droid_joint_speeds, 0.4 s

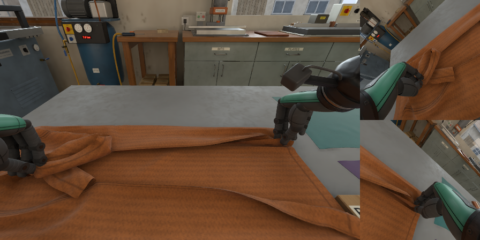R joints 106 67 -63 119 -112 84 -131, 584 -238 827, -1 0 -100, 100 0 -1, 0, tips 15 37 125, 23 50 126, 3 51 127, -13 47 122, -28 49 109. L joints 90 87 -38 141 80 -86 53, 468 253 846, -1 0 -100, -100 0 1, 0, tips 15 -54 119, 23 -60 127, 4 -48 122, -12 -49 122, -28 -51 109. Torso joints 48. Base. Head 0 8. Camera 289 0 1068, 83 0 -55, 0 -100 0

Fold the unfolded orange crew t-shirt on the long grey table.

[0.00, 0.03, 0.01, 0.05, 0.01, 0.01, 0.02, 0.64, -0.005, -0.096, 0.015, 0.003, 0.086, 0.015, -0.002, 0.075, 0.008, 0.000, 0.062, 0.003, -0.002, 0.057, 0.001, 0.01, 0.04, 0.02, 0.03, 0.04, 0.01, 0.01, 0.66, -0.014, 0.146, 0.055, 0.006, -0.106, 0.030, -0.005, -0.069, 0.013, 0.000, -0.059, 0.000, 0.001, -0.052, 0.002, 0.000, 0.000, 0.000, 0.000, 0.00, 0.00]
